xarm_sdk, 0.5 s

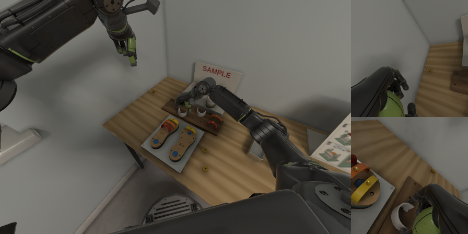R 566 -153 40, 0 -1 -100, 70 72 -1, 38, tips 15 10 125, 15 84 125, 6 44 75, -10 40 66, -21 39 60. L 571 46 331, 0 0 -100, -100 0 0, 16, tips 17 -25 106, 17 -69 107, 6 -44 74, -10 -40 66, -21 -39 59. Base. Head -11 49. Camera 100 -16 534, 64 -13 -75, -20 -98 0
right.set_servo_cartesian([566.3, -153.3, 39.8, -179.5, 0.3, 135.7])
right.set_gripper_position(337)
right.move_thumb(15.1, 10.4, 124.7)
right.move_index(14.9, 83.5, 125.4)
right.move_middle(6.1, 43.5, 74.7)
right.move_ring(-9.5, 40.1, 66.4)
right.move_little(-21.5, 39.3, 60.1)
left.set_servo_cartesian([571.1, 46.4, 331.4, 179.9, 0.3, -90.2])
left.set_gripper_position(140)
left.move_thumb(17.2, -25.4, 106.0)
left.move_index(17.0, -69.0, 107.2)
left.move_middle(6.2, -43.5, 74.4)
left.move_ring(-9.8, -40.4, 66.1)
left.move_little(-21.4, -38.8, 59.5)
base.move(0.0, 0.0, 0.0)
head.move(-11.4, 48.7)

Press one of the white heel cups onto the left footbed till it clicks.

right.set_servo_cartesian([566.5, -153.5, 34.0, -179.5, 0.4, 135.7])
right.set_gripper_position(213)
right.move_thumb(15.1, 22.4, 124.7)
right.move_index(14.9, 71.5, 125.3)
right.move_middle(6.1, 43.5, 74.8)
right.move_ring(-9.5, 40.0, 66.4)
right.move_little(-21.3, 39.3, 60.2)
left.set_servo_cartesian([571.2, 46.3, 331.3, 179.9, 0.3, -90.2])
left.set_gripper_position(142)
left.move_thumb(16.5, -25.1, 106.0)
left.move_index(16.6, -68.9, 107.1)
left.move_middle(6.5, -43.5, 74.8)
left.move_ring(-9.8, -40.4, 66.2)
left.move_little(-21.2, -38.8, 59.5)
base.move(0.0, 0.1, 0.0)
